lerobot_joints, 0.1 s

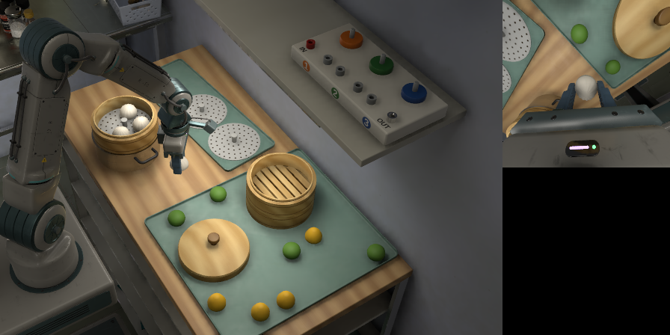R joints -32 19 -22 123 12 39 39, 453 90 143, 0 0 -100, -61 -79 -1, 41. Torso joints 537. Base. Camera -55 -1014 1442, 37 56 -74, 85 -53 2
{"j1.pos": -31.7, "j2.pos": 19.4, "j3.pos": -21.8, "j4.pos": 123.3, "j5.pos": 11.7, "j6.pos": 38.9, "j7.pos": 39.4, "grip.pos": 37, "t1.pos": 537.4, "forward.pos": 0.0, "left.pos": 0.0, "turn_left.pos": 0.0}

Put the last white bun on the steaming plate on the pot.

{"j1.pos": -38.9, "j2.pos": 18.3, "j3.pos": -20.6, "j4.pos": 122.5, "j5.pos": 10.4, "j6.pos": 40.4, "j7.pos": 48.7, "grip.pos": 37, "t1.pos": 537.3, "forward.pos": 0.0, "left.pos": 0.0, "turn_left.pos": 0.0}
